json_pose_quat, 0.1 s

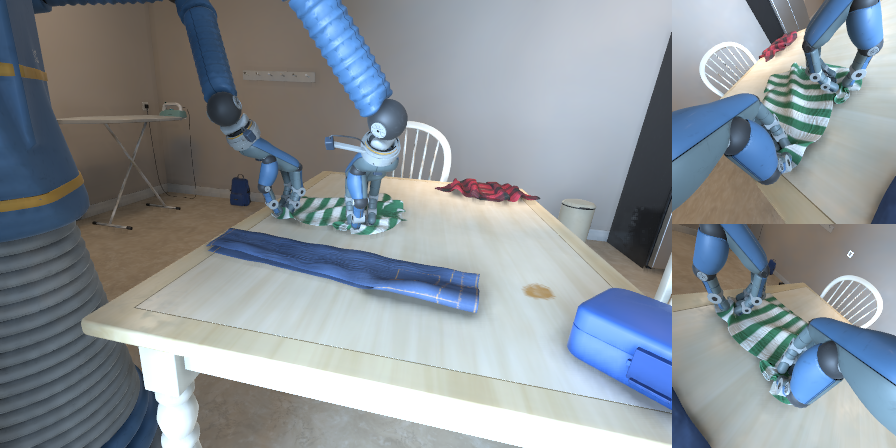R 792 -271 24, 1 3 -100, 46 89 3, 11, tips 29 65 191, 37 98 196, 7 106 197, -22 109 194. L 655 -81 24, 3 1 -100, -98 -20 -3, 13, tips 29 -64 191, 37 -98 196, 7 -106 197, -22 -109 194. Camera 257 -1018 325, 50 80 -32, 85 -52 5
{"right": {"position": [0.792, -0.271, 0.024], "rotation": [0.002, 0.234, 0.972, 0.014], "gripper": 0.011, "thumb": [0.029, 0.065, 0.191], "index": [0.037, 0.098, 0.196], "middle": [0.007, 0.106, 0.197], "ring": [-0.022, 0.109, 0.194]}, "left": {"position": [0.655, -0.081, 0.024], "rotation": [0.011, -0.775, 0.632, -0.008], "gripper": 0.013, "thumb": [0.029, -0.064, 0.191], "index": [0.037, -0.098, 0.196], "middle": [0.007, -0.106, 0.197], "ring": [-0.022, -0.109, 0.194]}}

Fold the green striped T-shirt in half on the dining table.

{"right": {"position": [0.791, -0.272, 0.024], "rotation": [0.002, 0.235, 0.972, 0.016], "gripper": 0.000, "thumb": [0.029, 0.074, 0.189], "index": [0.036, 0.091, 0.195], "middle": [0.007, 0.099, 0.197], "ring": [-0.022, 0.104, 0.194]}, "left": {"position": [0.655, -0.081, 0.025], "rotation": [0.012, -0.774, 0.632, -0.012], "gripper": 0.000, "thumb": [0.029, -0.072, 0.189], "index": [0.037, -0.091, 0.195], "middle": [0.007, -0.101, 0.197], "ring": [-0.022, -0.105, 0.194]}}
